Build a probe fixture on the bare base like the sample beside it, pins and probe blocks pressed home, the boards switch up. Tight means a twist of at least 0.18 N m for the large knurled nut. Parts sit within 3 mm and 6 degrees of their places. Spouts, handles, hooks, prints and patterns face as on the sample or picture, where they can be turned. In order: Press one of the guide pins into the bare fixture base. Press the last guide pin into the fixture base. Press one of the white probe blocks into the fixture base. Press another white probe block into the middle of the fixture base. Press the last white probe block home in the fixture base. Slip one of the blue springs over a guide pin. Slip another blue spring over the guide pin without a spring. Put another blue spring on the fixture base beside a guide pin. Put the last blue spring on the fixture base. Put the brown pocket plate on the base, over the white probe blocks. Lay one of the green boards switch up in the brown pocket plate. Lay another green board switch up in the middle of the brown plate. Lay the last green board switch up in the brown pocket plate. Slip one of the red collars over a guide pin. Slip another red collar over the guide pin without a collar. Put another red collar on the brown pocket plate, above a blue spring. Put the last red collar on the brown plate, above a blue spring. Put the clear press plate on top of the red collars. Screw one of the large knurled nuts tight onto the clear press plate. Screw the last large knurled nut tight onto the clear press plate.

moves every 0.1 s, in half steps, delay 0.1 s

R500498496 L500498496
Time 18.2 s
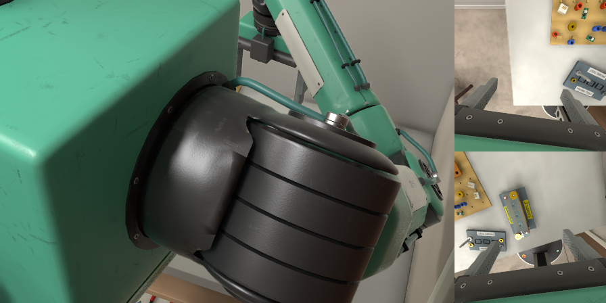C543 R527658455500600499586500449110e562638377 L409675502500600499586499449110e349632432

B499505496
B498517484
B497532470
R494498502 B496543461
B496546459
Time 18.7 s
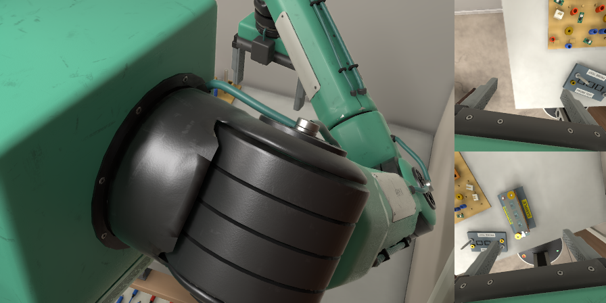C543 R527658454500600499584500445110e558638375 L412675506500600499584500445110e347632439

L496500502 B496542463
B497529473
B499514486
B499504491
B496505485
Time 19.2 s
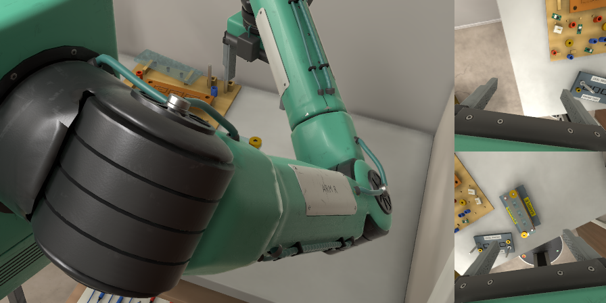C543 R523658455500600499577499436110e546638371 L415675519500600499577499436110e345633460

B492511472
B489517461
B486522451
B484526442
B482529434
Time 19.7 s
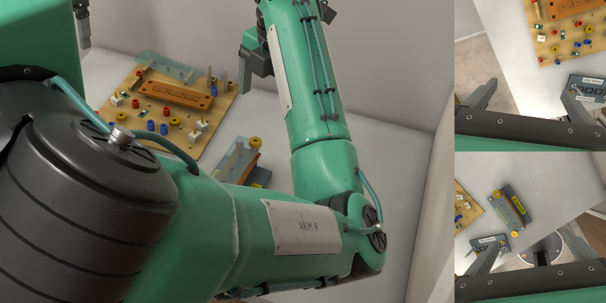C543 R528658444500600499569499427110e540638359 L427675521500600499569499427110e350632470

L504496494 B481532428
B481533423
B480534422
B480534422
B481533425
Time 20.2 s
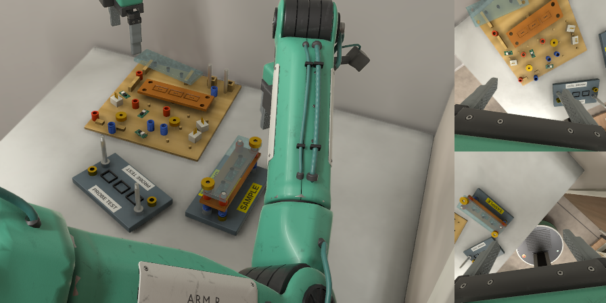C543 R533658416499600499544500410110e522638334 L460675519500600499544499410110e369632492

B482531429
B483528436
B485524444
B488519454
B490515464
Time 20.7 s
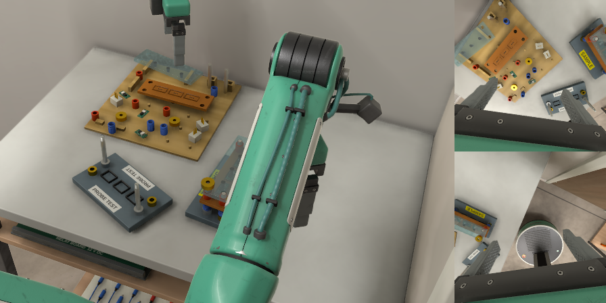C543 R531658396499600499523500403110e499638316 L482675513499600499523499403110e390632507

B493510476
B497505488
hold
hold
hold
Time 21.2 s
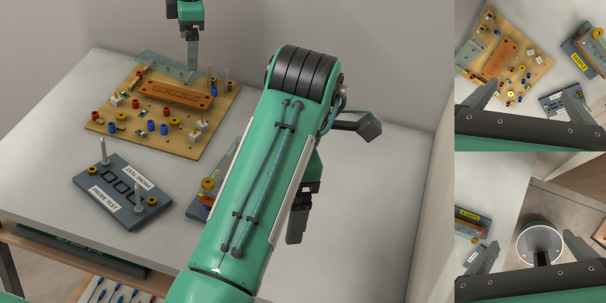C543 R529658388499600499516500401110e492638312 L490675509499600499516499401110e398632511

hold
hold
hold
hold
hold
L509506517500496500460
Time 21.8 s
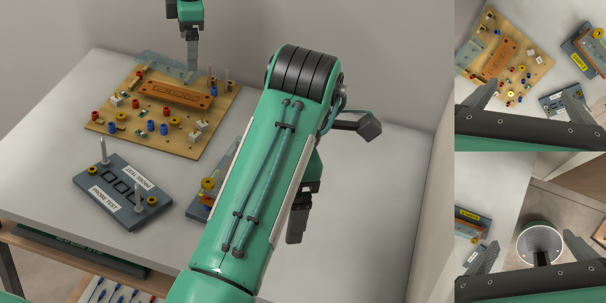C543 R529658389499600499516499401110e492638312 L490675509499600499516499401110e398632511

L520518541502490498460
L536540564504470492460
L547558579505448486460
L549570589509438483460
L550574593511438485478
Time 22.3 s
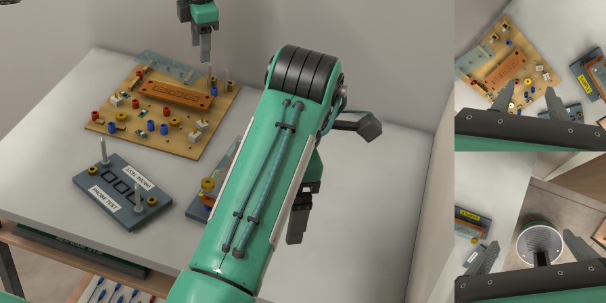C543 R530658389499600499516500401110e492638312 L498684521504600501537499407043e403636508

L550576591511438485500
L545570581513442487500
L532558560511458489500
L518542535508478494500
L505522514
